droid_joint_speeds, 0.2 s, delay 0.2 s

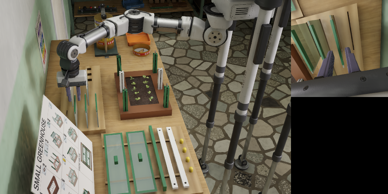R joints 20 95 -91 64 95 -91 -45, 871 141 132, 1 0 -100, 100 -1 1, 26. Torso joints 638. Base. Camera 779 1312 1013, -14 -78 -61, -99 17 1

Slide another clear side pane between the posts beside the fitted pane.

[-0.02, -0.05, -0.01, -0.03, -0.04, 0.03, -0.01, 0.76, 0.000, 0.000, 0.000, 0.00]
